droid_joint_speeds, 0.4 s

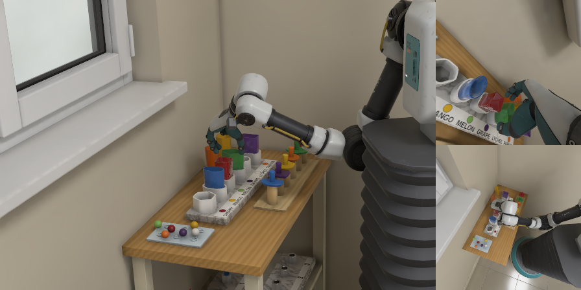R joints 16 4 105 -30 -94 15, 448 -359 137, -20 -31 -93, 85 -53 -1, 57, tips 15 11 125, 24 83 126, 6 82 125, -10 40 62, -22 40 55. Torso joints 393. Base. Camera 576 1447 809, -5 -94 -34, -100 7 -5

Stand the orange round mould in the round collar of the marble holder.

[-0.18, 0.42, 0.29, 0.39, -0.36, 0.74, 0.41, 0.000, 0.000, 0.000, 0.000, 0.000, 0.000, 0.000, 0.000, 0.000, 0.000, 0.000, 0.003, 0.001, 0.000, 0.004, 0.000, 0.000, 0.000, 0.000]
